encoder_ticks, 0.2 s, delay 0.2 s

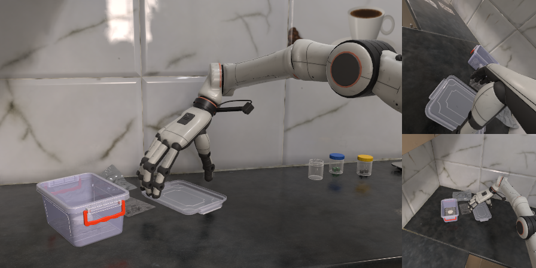R joints -24 63 39 9 98 -136, 668 420 47, 5 5 -100, -52 85 2, 136, tips 21 -24 171, 30 157 172, 5 157 173, -18 158 168, -40 155 140. Torso joints 502. Camera -310 578 395, 96 -20 -22, -21 -98 0
1776,2769,2488,2148,3164,501,136,21,-24,171,30,157,172,5,157,173,-18,158,168,-40,155,140,502

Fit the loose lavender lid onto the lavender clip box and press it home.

1775,2775,2488,2146,3158,507,136,21,-24,171,30,158,172,5,157,173,-18,158,168,-40,155,140,502
